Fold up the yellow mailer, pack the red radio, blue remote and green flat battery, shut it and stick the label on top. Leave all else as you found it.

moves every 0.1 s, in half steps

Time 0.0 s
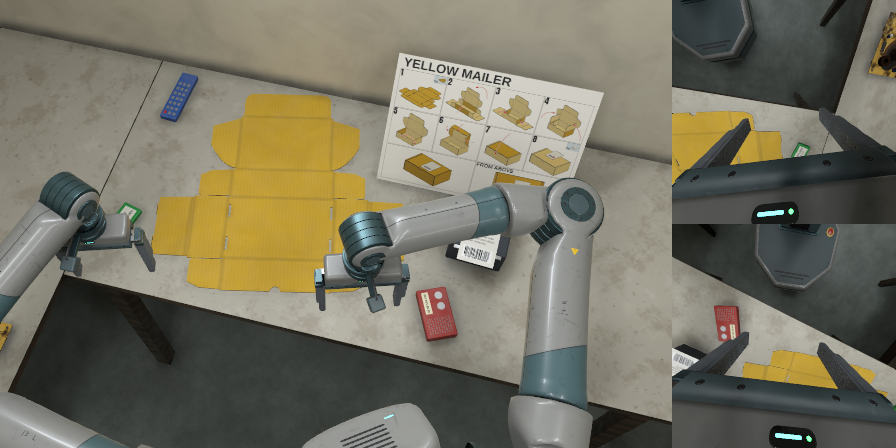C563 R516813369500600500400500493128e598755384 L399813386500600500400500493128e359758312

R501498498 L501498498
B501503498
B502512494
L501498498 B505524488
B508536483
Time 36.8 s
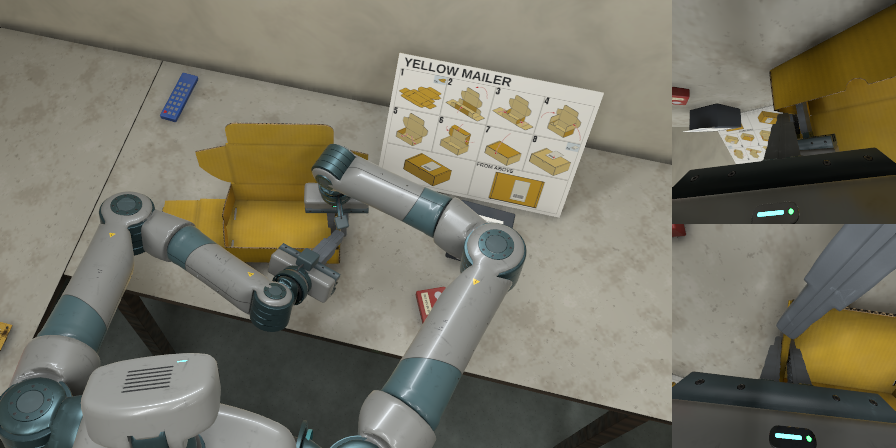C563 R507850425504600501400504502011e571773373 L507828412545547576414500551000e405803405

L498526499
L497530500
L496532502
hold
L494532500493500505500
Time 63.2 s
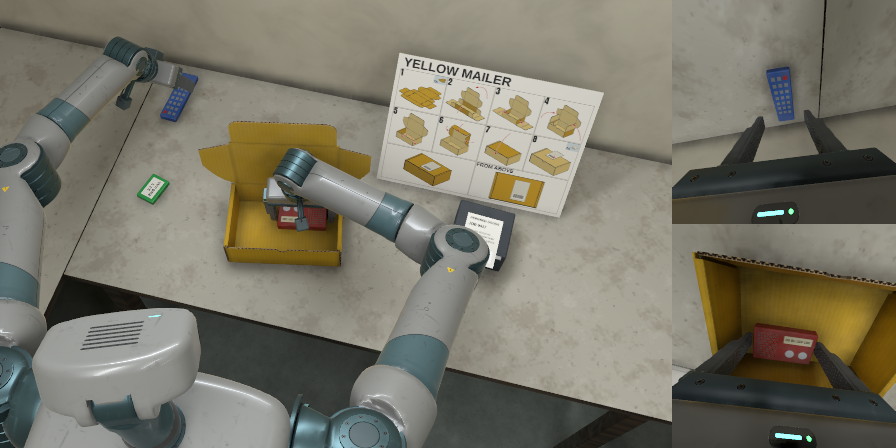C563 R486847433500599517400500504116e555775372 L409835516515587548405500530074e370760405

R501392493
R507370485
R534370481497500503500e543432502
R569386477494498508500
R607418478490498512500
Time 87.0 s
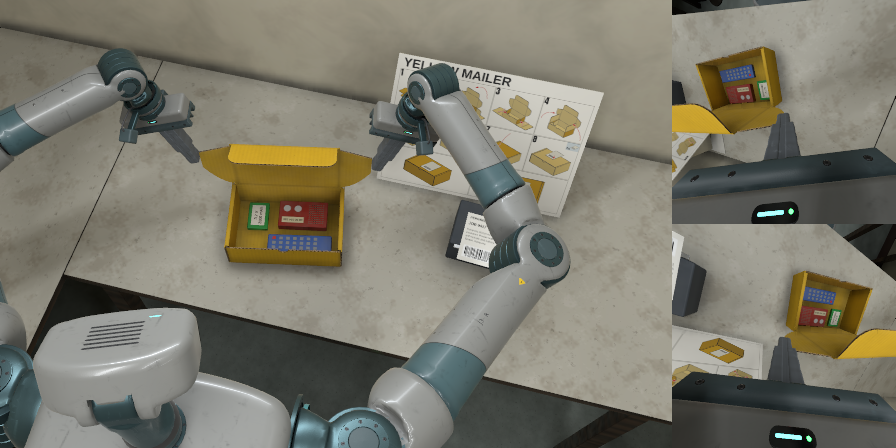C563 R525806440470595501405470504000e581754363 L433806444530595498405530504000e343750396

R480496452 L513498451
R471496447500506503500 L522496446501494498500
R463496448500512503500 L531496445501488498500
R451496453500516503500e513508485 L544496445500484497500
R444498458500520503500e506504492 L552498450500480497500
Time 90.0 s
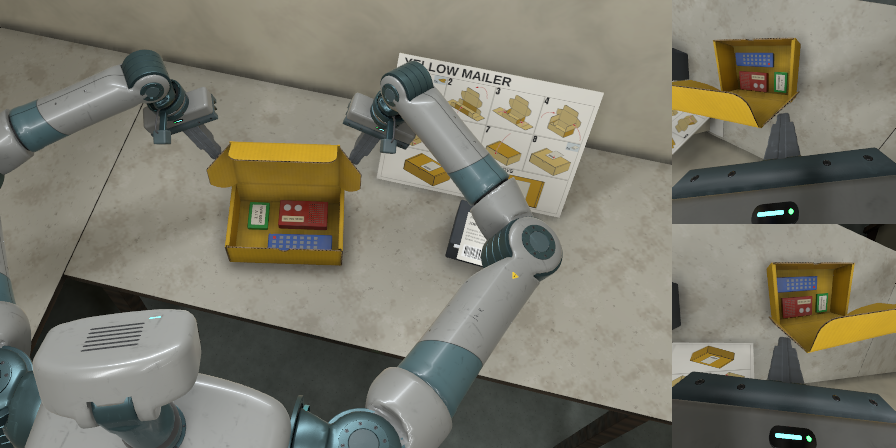C563 R513802443470595508408469524000e578753365 L445802445530595505406531484000e350749400

R453500484 L546500479
R462508458 L533506455
R476518433 L520516430
R485530419 L510530417e479520488
R484544416 L508544416
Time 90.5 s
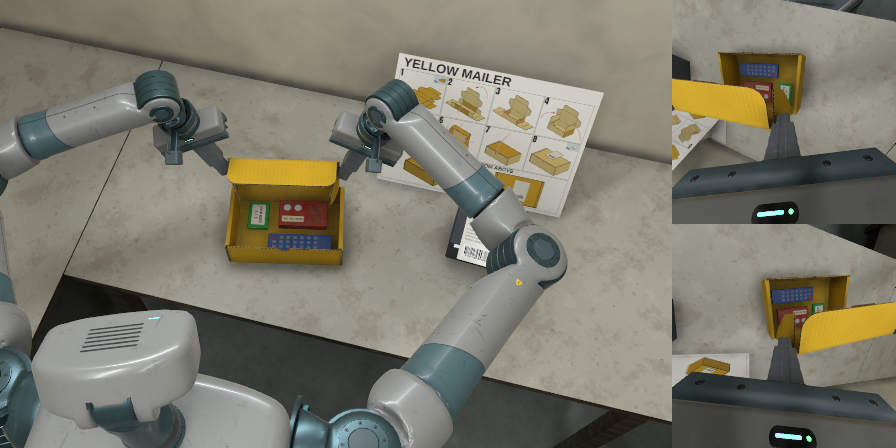C563 R508805432471595509408470524000e580756363 L449805435529595507406530484000e352751401

R486558423 L509558421
R485568430 L508568428
R486578442 L507578438
R487584450 L508584450
R489586460 L508586460
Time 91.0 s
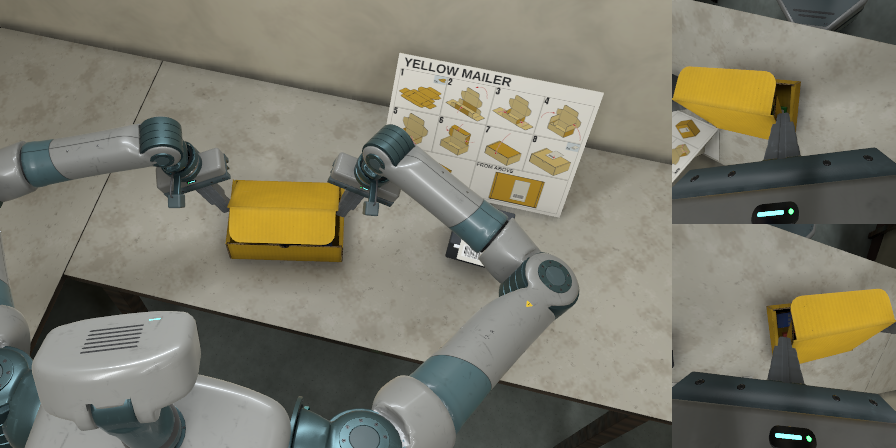C563 R507821419471595508408470524000e586766353 L449821421529595506406530484000e348761396

R490576468 L506576468
R494528485 L503528484
R497474503 L499474502e499484504
R506434521e499460520 L492434519
R518424528e498458521 L483424530
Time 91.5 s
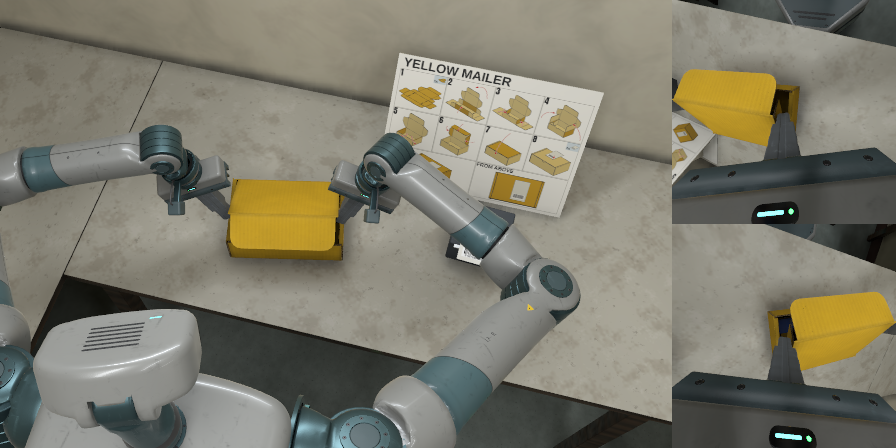C563 R508820419470595508408469524000e586766353 L449819421530595505406530484000e347760396

R535438527e504464511 L467438530
R546458520e511474499 L455458525
R538476511 L462476515
hold
hold
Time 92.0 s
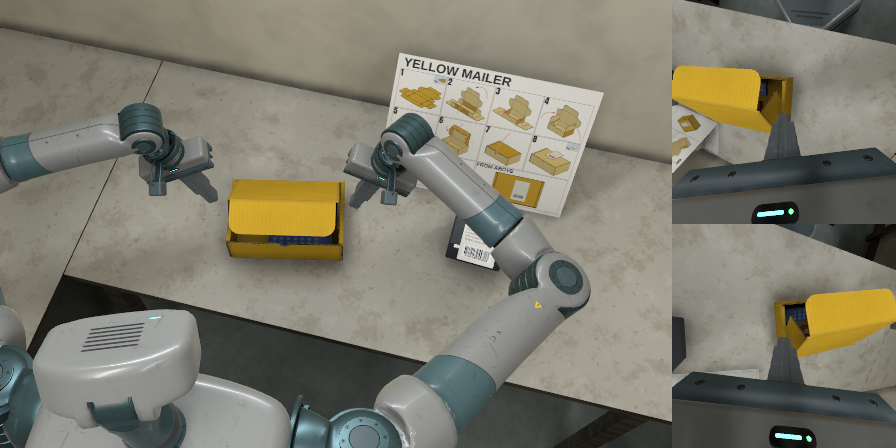C563 R514813423470595508408469524000e589760353 L442812425530595505406531484000e342755395

hold
hold
hold
L497478495503520503500
L498456490506544508500
L502436488509570511500
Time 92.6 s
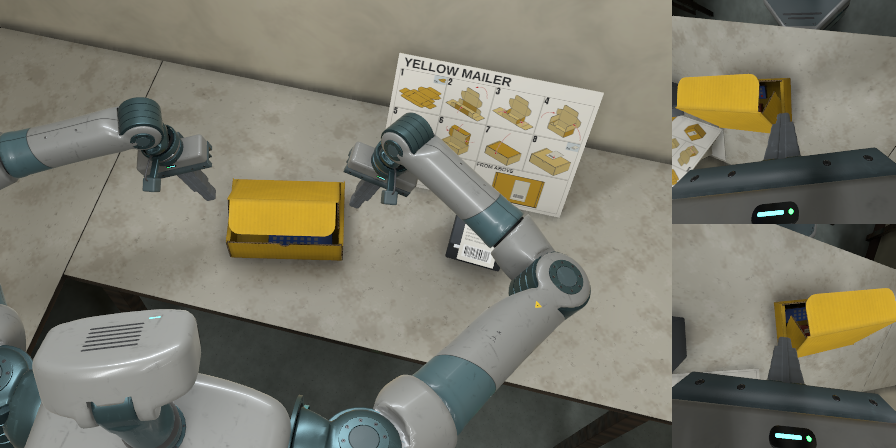C563 R514813423470595508408469524000e589760353 L442808425529596503404529499000e342753395

L512430486512586513514
L529440488511594515500
L549454489513596516534
L570470491513596516500e609464547
L583482491514596514521
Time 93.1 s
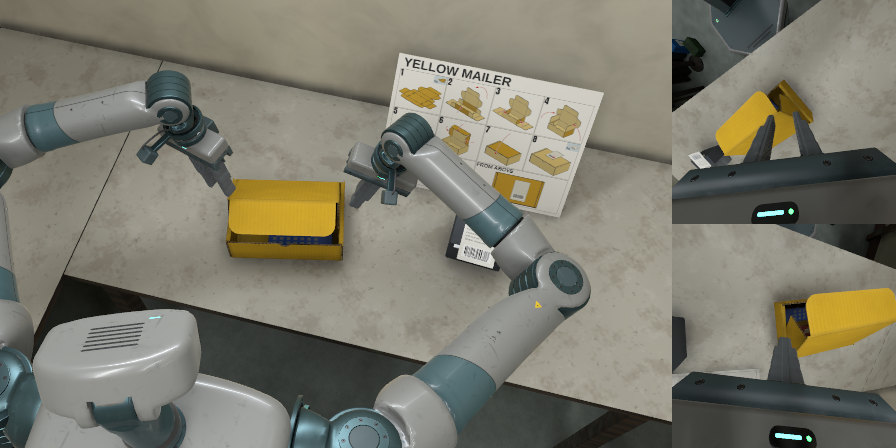C563 R514813423470595508408469524000e589760353 L451798423517598495424516563049e355745403

L590488492514598514500
L593492492514598514520
L595494493514596514500
L592500494514592514520
L582522493511578512500
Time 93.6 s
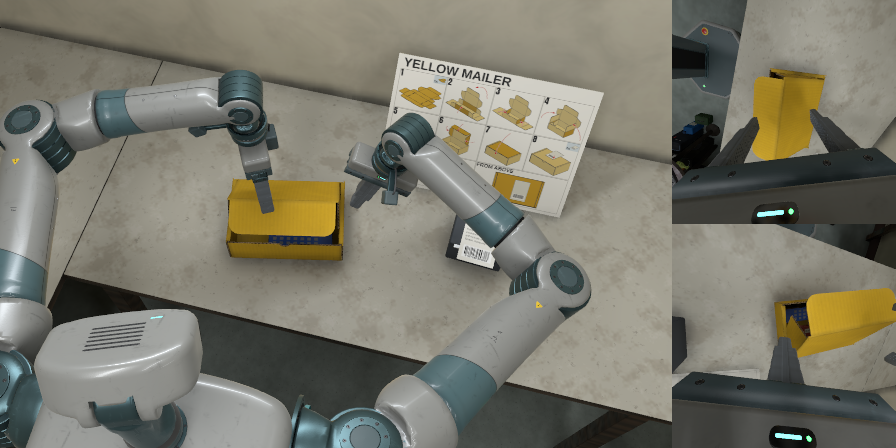C563 R514813423470595508408469524000e589760353 L471797422503600497482503598095e382740410

R498498499 L566544496511560509530
L545556496506534505500
L524550499e533520499
L508532499501504498500
hold
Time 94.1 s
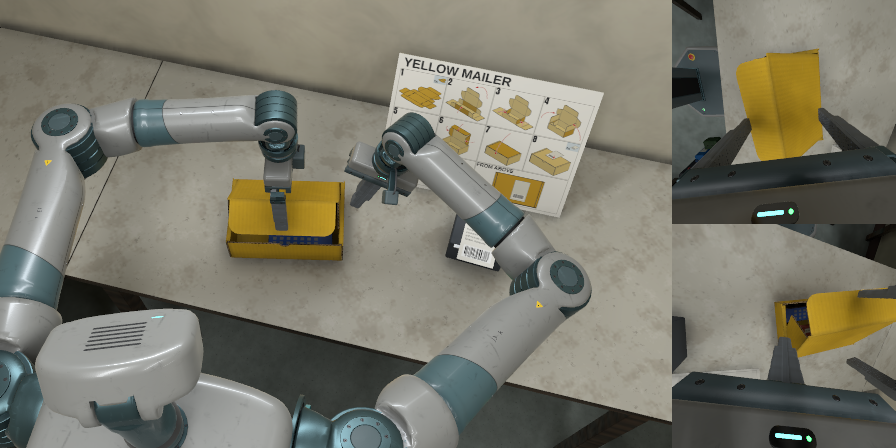C563 R515813423470595508408469524000e589760353 L479807422500600500503500600125e395742410

hold
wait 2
L497498497
R501498498501498498500 L497500497
R510494498504494493500 L497508497
R524492497507488485500 L496520499
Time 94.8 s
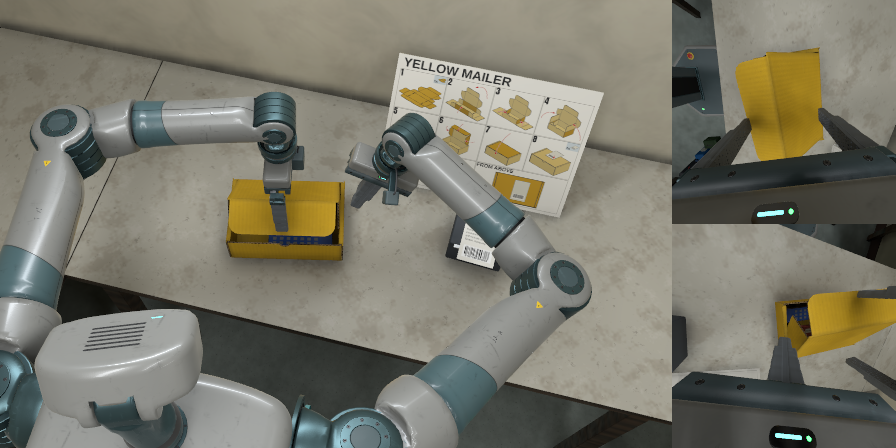C563 R515813423471595508407470522000e589760353 L479808422500600500503500600125e394743410

R541490498512482476500 L496532502
R554490498517478470500 L496538505500500500493
R562492500520474464500 L498544506
R567496501522472461500 L498550506500500500482
R568502503522470458500 L498550506
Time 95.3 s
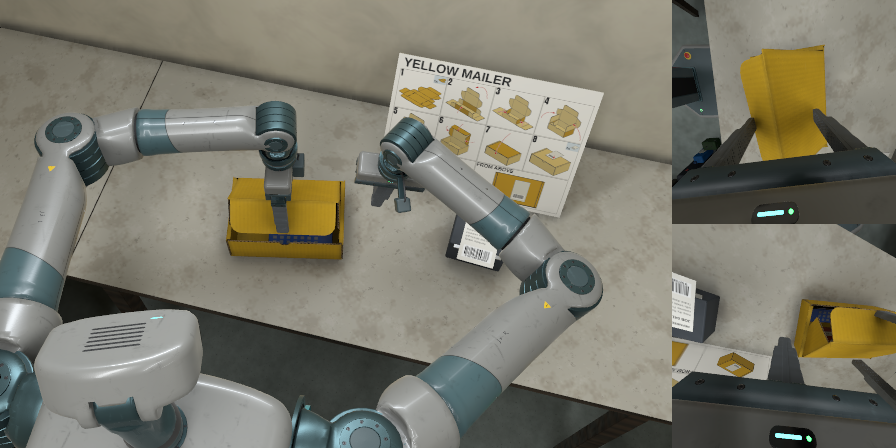C563 R527811423490598517401489504000e592755351 L479816423500600499503501600106e395748410

R570506504522470458510 L498544506503500500485
R568508500522470458507 L498536506
R566510496522470458500 L497528503500500500490
R561512486522470458500 L497524503500500500489
R556514480522470461504 L498524496497500500495
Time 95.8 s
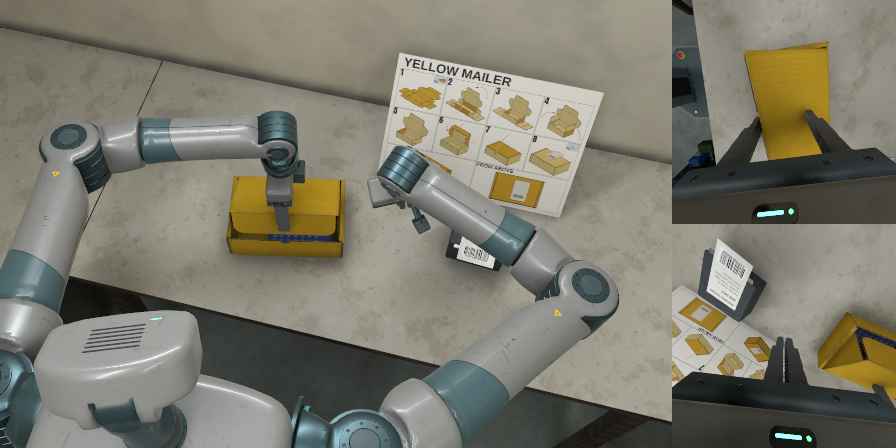C563 R541813423514593533404520483004e597754345 L479823424500600501503499600081e395752409

R551516470522470461500 L496526492
R548516462522470461503 L498526487
R546516452522472458500e530506449 L497528482
R541516445522472458500 L495532478497500500504
R539516441522470458500 L497536476
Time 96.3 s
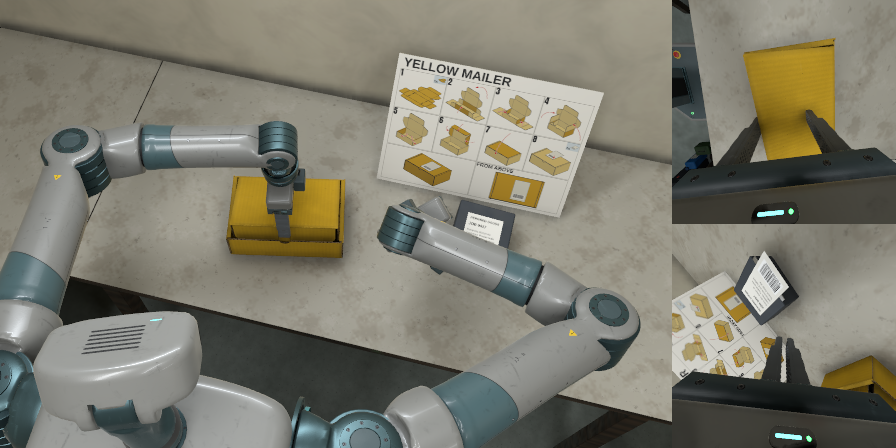C563 R552817415530580553420551469008e603755334 L479827422500600503503497600084e395754409

R536516439522470458503 L497534479494500500515
R537514437524470460500 L497526485
R534514437522470461500 L498518490496500499511
R536514439522470461500
R536516439522470458504
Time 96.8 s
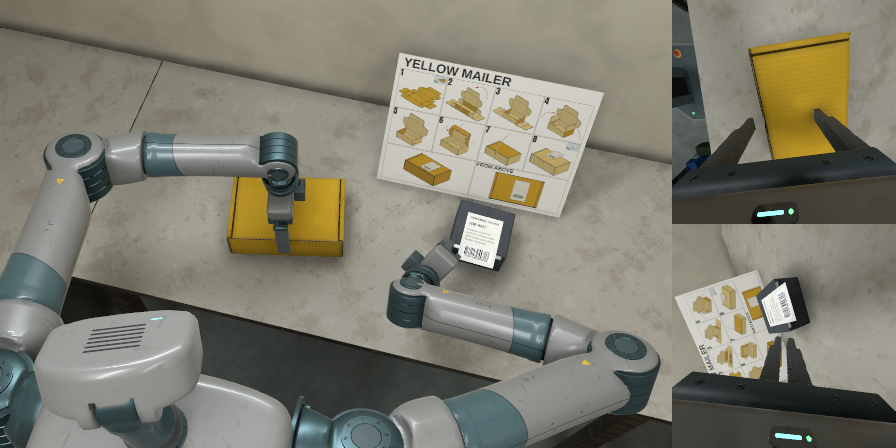C563 R561821402536559572446576464011e610759318 L479832420500600502503498600110e394758408

R536516439522470458500 L495494496
R537516440524470460500 L496480499
R536516444522472461500 L490450515
R536518452521472463503 L485424537
R533522467519476469500e507496454 L477424562e491448511
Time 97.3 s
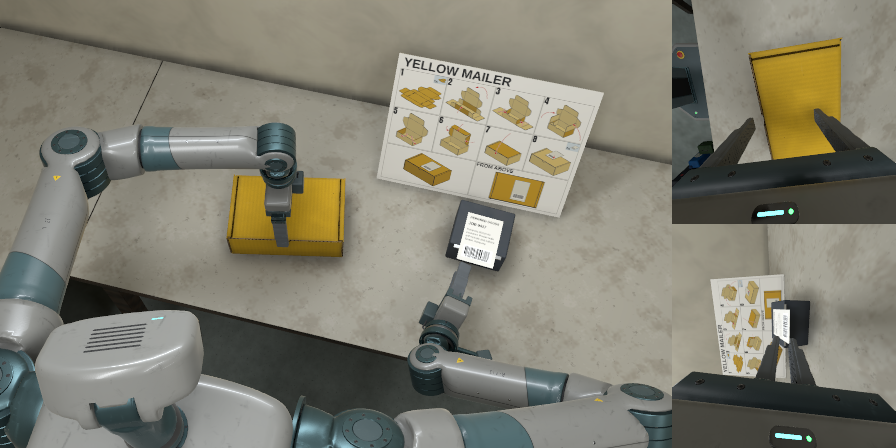C563 R569825390533536587478593470018e614761300 L478825422500600501503499600110e393754409

R529524485515480473500 L473442579500500500478
R520520504 L469460586
R513516516 L469470589500500500460
R508512522501498498500 L471474578500500500460
R505508519501500498503 L477478564500500500460
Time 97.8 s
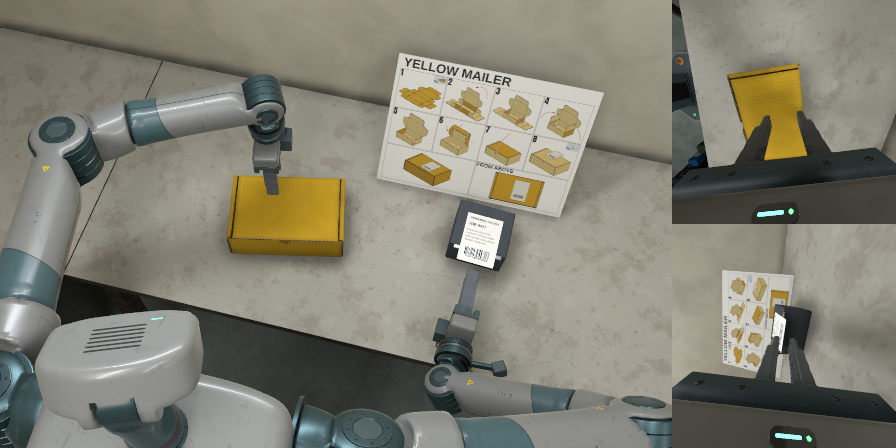C563 R574830390529526592492596475018e614761297 L472816440500600500503500600048e392747410

R504504511 L485484540502500501460
R500502506500500500500 L493492518502500501481
hold
hold
hold
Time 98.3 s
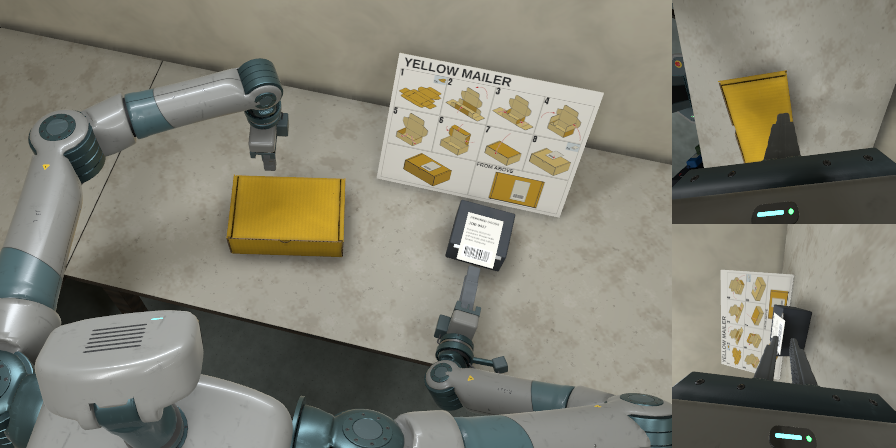C563 R574831392529526592492597475021e614762298 L470815445499600500503500600000e393746410

hold
hold
hold
L497498497
R496496499 L494498498
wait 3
R497498497
hold
hold
R507498516
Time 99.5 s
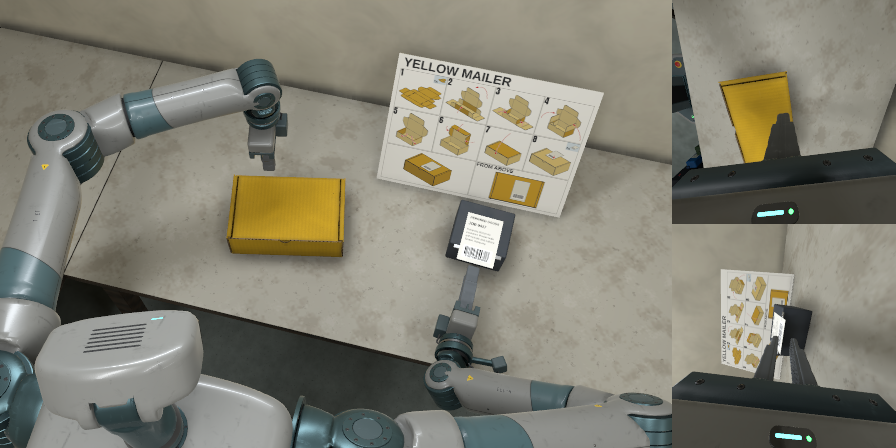C563 R574831392529526592492597475021e614762298 L470815445499600500503500600000e392746410

R516500534
R519500545
R516500540
R509498526
R504496511500500500479
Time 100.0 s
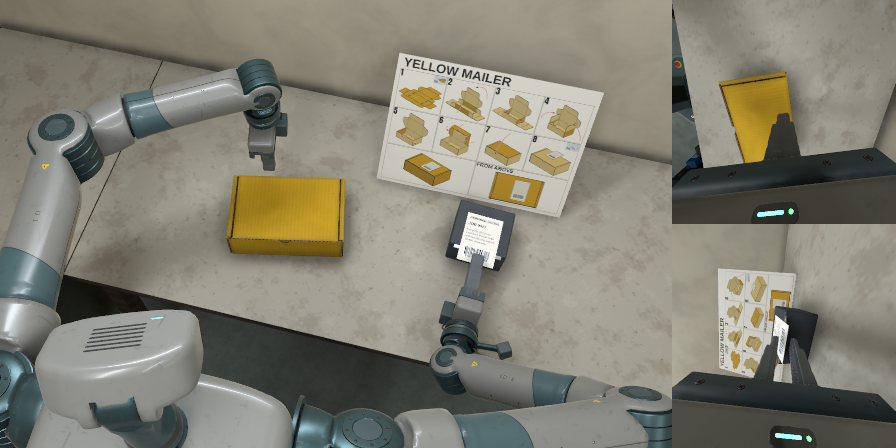C563 R577831400529526592492597475021e614762301 L470815445499600500503500600000e392746410

L497498497
hold
hold
R498504499
R502492507
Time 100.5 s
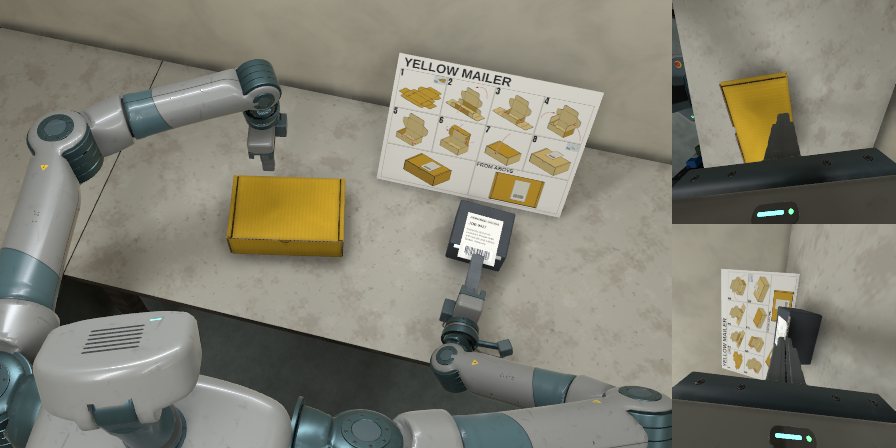C563 R578830400529524593493597477000e614762301 L470815445499600500503500600000e392746410

R504476517
R506452524
R505430528e510462498
R485412521500498500500e510460498
R458404522500496500500e507466511
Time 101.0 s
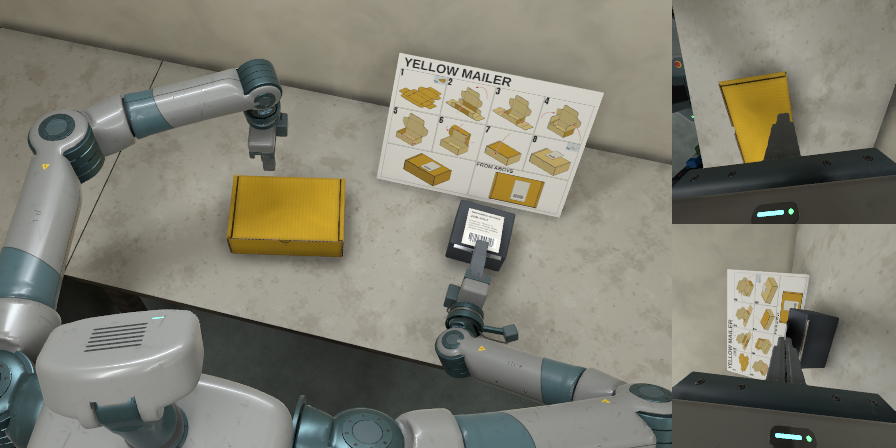C563 R578820405529526592492597475000e615756300 L470815445499600500503500600000e392746410

R417422540500492500500e492494550
R382452560500490500500e474522596
R359478575500488500500e456542630
R349492580500488500500e443548643
R346496571501488498500e430550642
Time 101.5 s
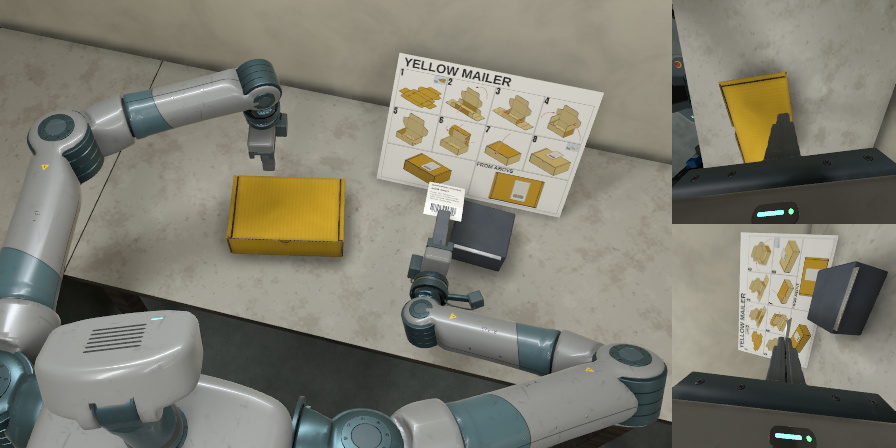C563 R555811417522527594494596474000e610759318 L470815445499600500503500600000e392746410

R340496559501486498500e424546634
R334496536500486500500e417548624
R332496516500486500500e408552613
R328498499500488500500e401558605
R329498492500488500500e392556600
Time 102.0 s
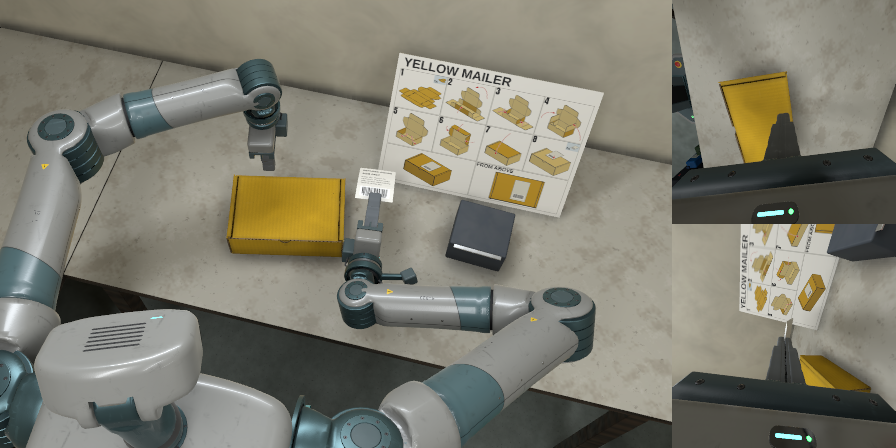C563 R517810425513526596497596474000e587773349 L470815445499600500503500600000e392746410

R327498488500488500500e383554595
R333496487500488500500e380550587
R348496487500488500500e387542572
R376498489502490501500e405534554
R420498493
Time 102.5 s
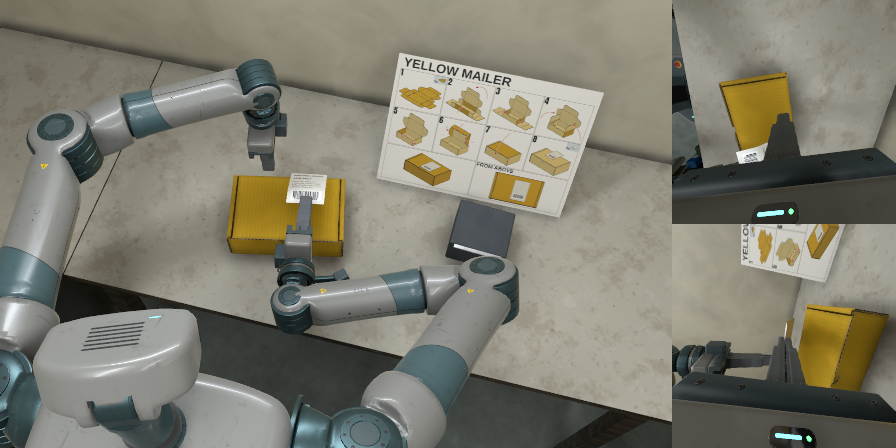C563 R487810423505526596499596474000e567781362 L470815445499600500503500600000e392746410

hold
R490498497500498500500
hold
hold
hold
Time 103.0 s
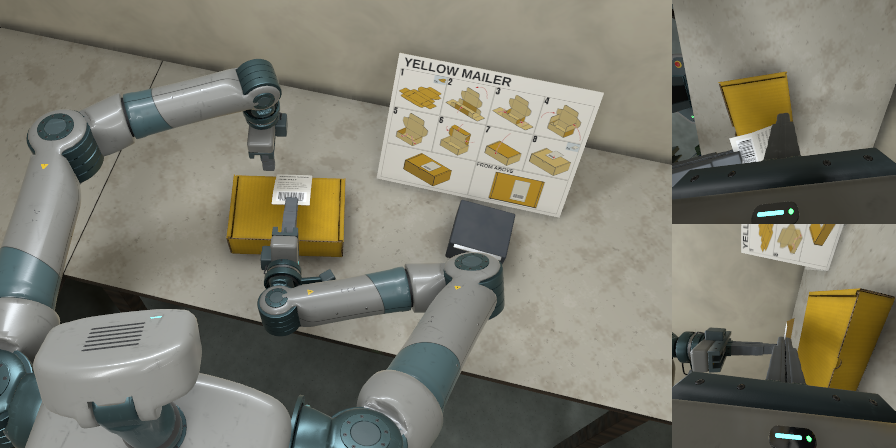C563 R483810422504526596499597474000e564782363 L470815445499600500503500600000e392746410

hold
R503508497 L514502493
R507522495 L529506488
R508536496 L542514481
R507542495 L548522477
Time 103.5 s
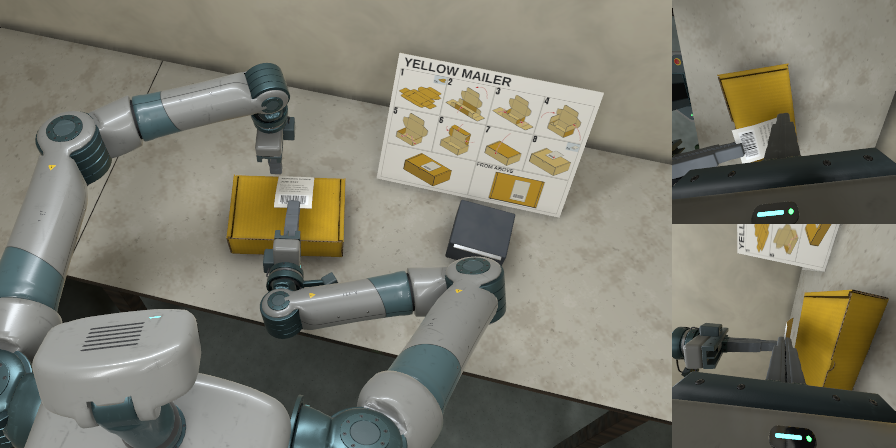C563 R484814422504526596499597474000e564783362 L474816443499600500503500600000e396747410

R501542493 L548528475
R498538490e498516490 L545534475501500498500
R496538486e496516492 L534538479
R497536482 L525544482
R498536480 L513544490e519520495
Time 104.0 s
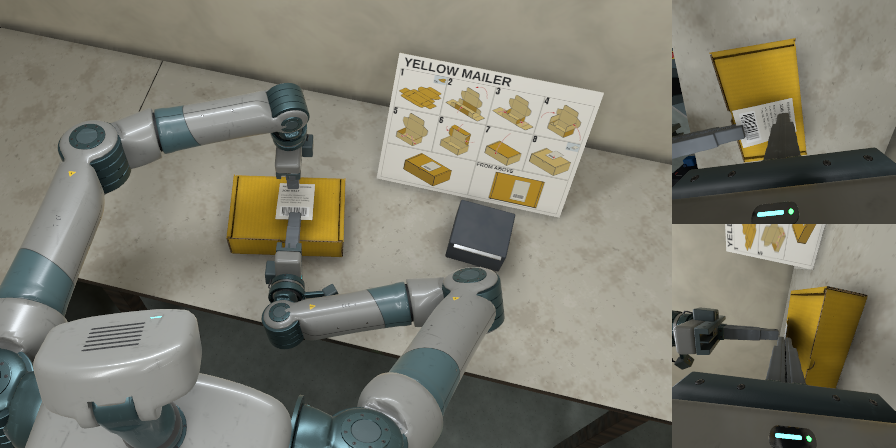C563 R484823420503526596499597474000e564788359 L483825439500600500503500600000e403751409

R499528483 L508540494e514518496
R498520487 L501534496
R498510490 L500526497
L498516499
R500500497500500500513 L497508500
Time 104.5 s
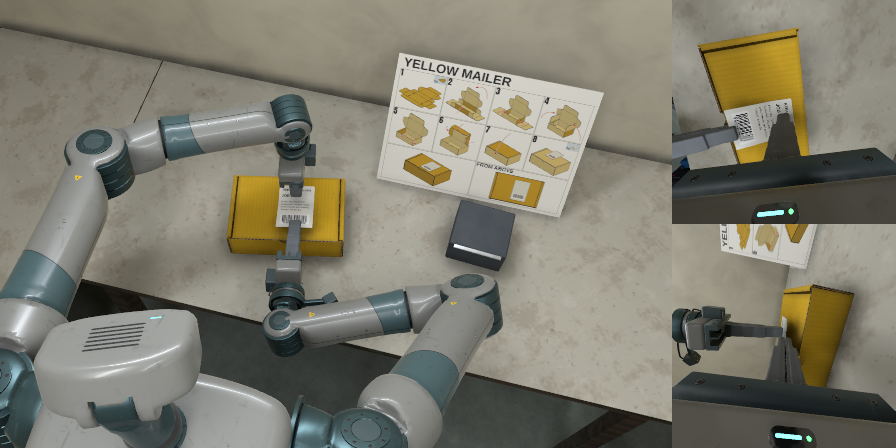C563 R484826418503526596499597474000e563791358 L483831439500600500503500600000e404755408

hold
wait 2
R498498499
hold
hold
R498496490 L497504497
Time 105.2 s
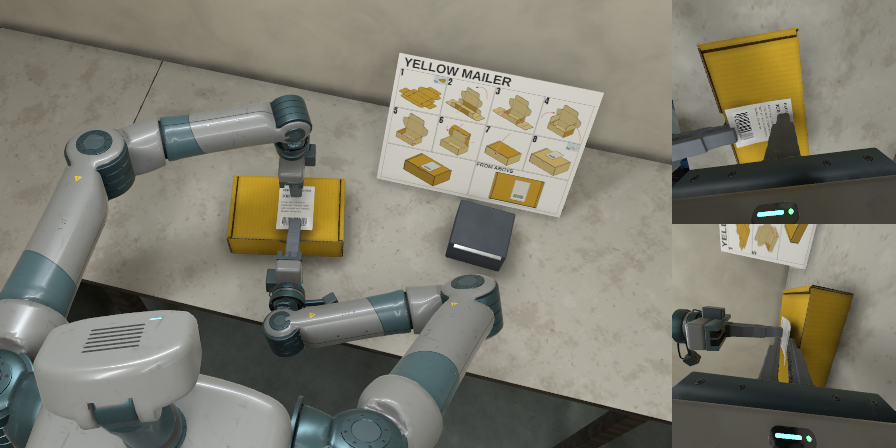C563 R484827418503526596499596474013e564791357 L483831439500600500503500600000e404755408

R497494482 L497506497
R497492466
R500490453 L497504497
R518484432 L497494495
R543476418e548516446 L498480487
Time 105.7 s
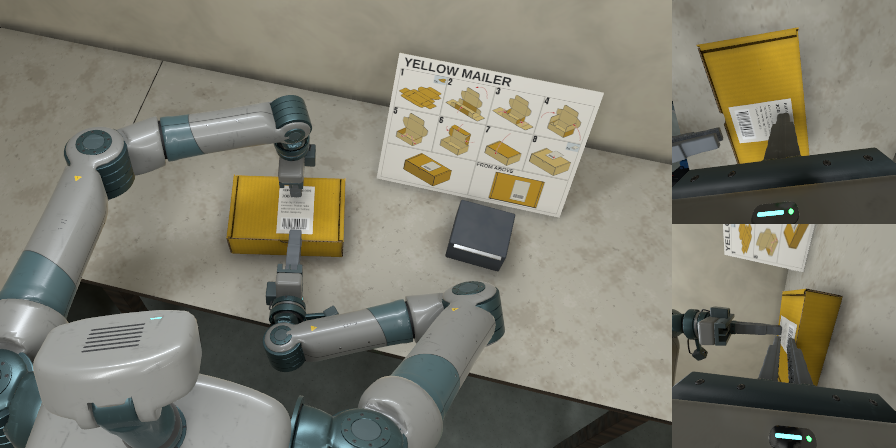C563 R485825409503527596499596473013e564793355 L483831439500600500503500600000e404755408

R580474426e586496429 L496472468
R611474442501500498505e615468416 L497470448500500500527
R633478463e632438412 L497486426
R638480475501500498540e633420408 L496502424503500500500
R625486485500500500540e613420412 L496518442
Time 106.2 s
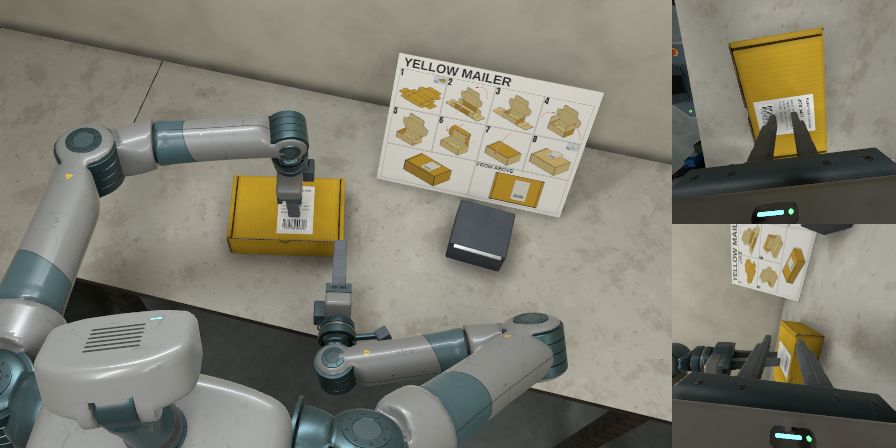C563 R510820399503526596499596474058e587786338 L483828427500600502503498600027e400754409

R601488488502500501512e589428426 L497524469
R562492492e553454453 L496526489
Re524478478 L497522497
L497514497503500500500
R498498499 L498506499506500500500
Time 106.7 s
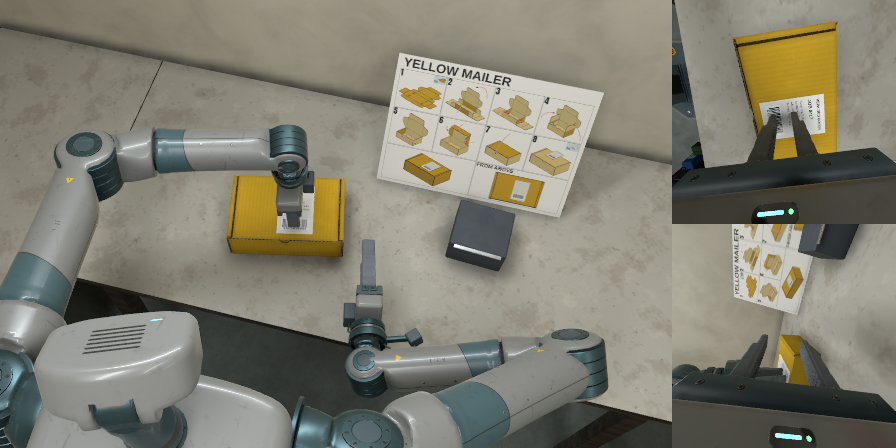C563 R520819398503526597499597474060e599777328 L483831424500600504503496600027e399756408

L498494499
L496474499500500500500
L483436499494500500500
L463402498493500499500
L422390497
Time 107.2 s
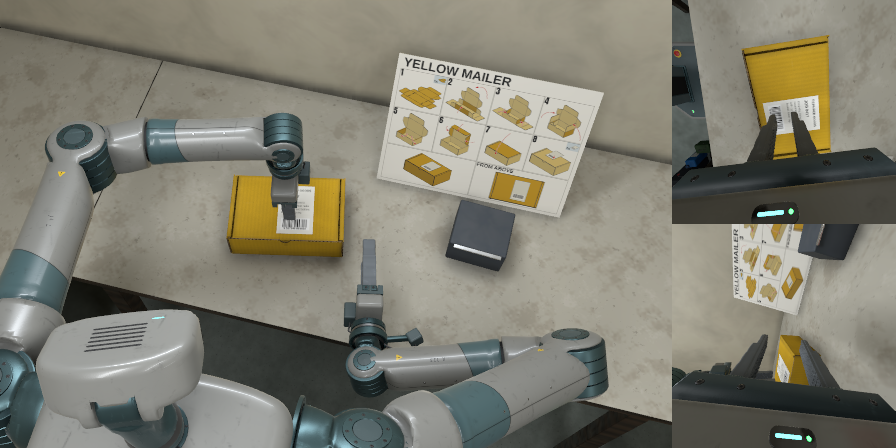C563 R521819398503526597499597474060e599777328 L480821425500600502503498600027e397752409

L385398494496500499504e394444505
L359410494e368450496
L352420493497500500539e367452487
L363432492
L387444494
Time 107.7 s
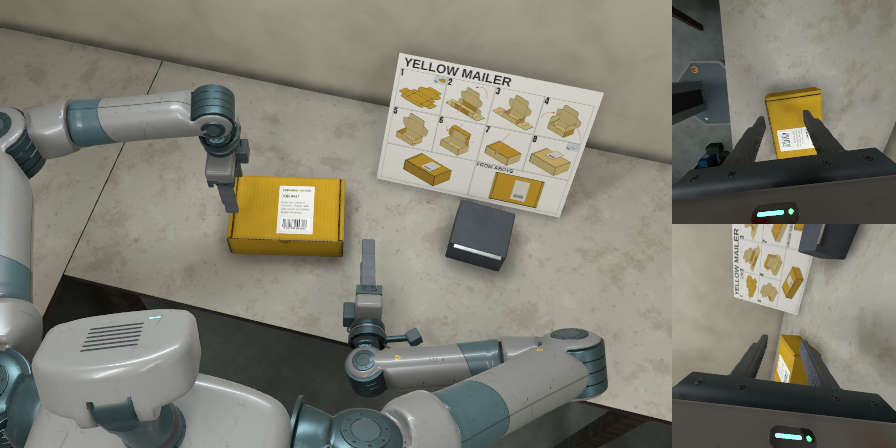C563 R520819398503526597499597474060e599776328 L452803423501600501503499600070e370741408

L426464495
hold
hold
hold
hold
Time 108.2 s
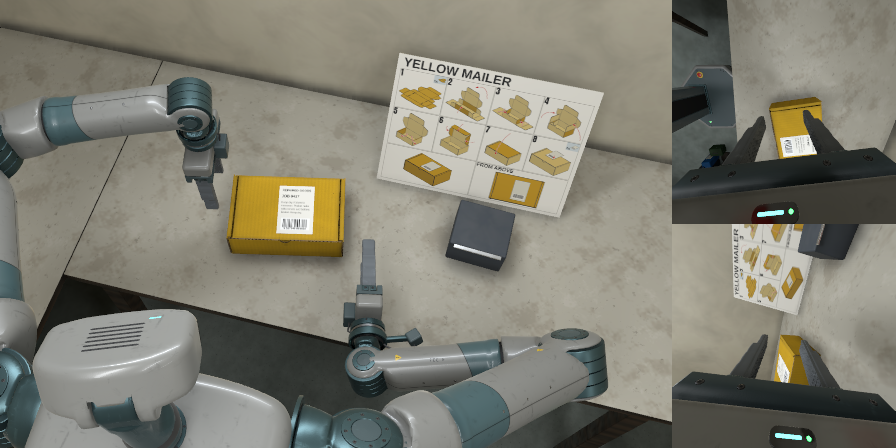C563 R521819398503526597499597474060e599776328 L445800423500600500503500600070e362739406

hold
hold
hold
hold
hold
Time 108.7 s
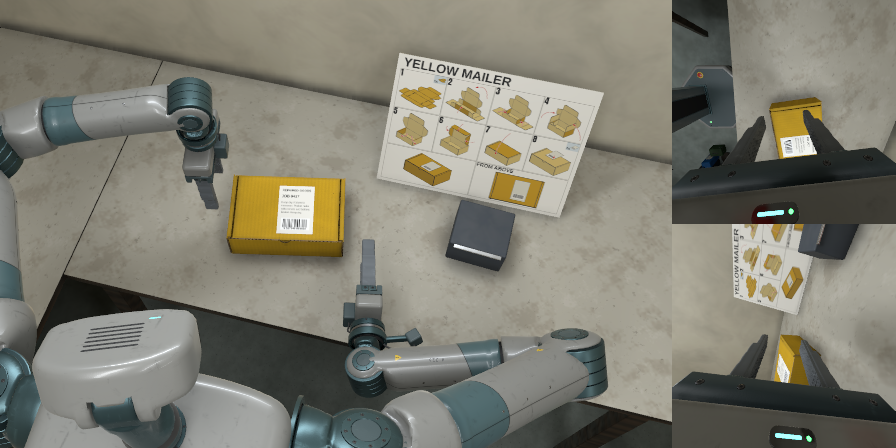C563 R520819398503526597499597474060e599776328 L445800423500600500503500600070e362739406

hold
hold
hold
hold
hold
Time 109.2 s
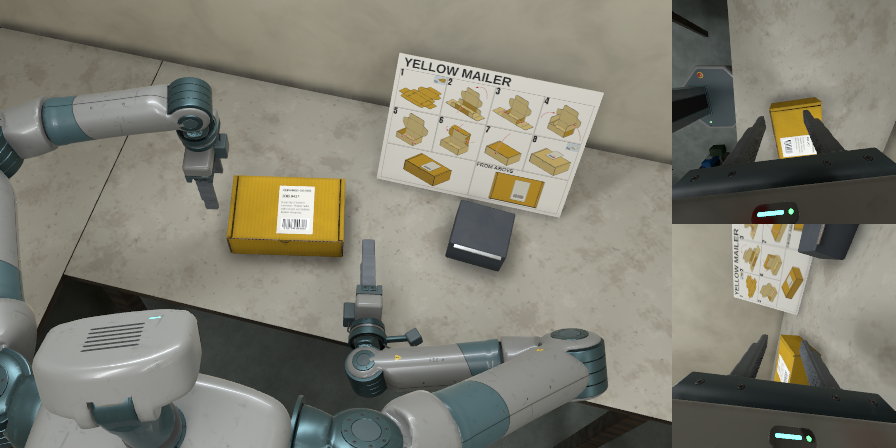C563 R520819398503526597499597474060e599776328 L445800423500600500503500600070e362739406

done
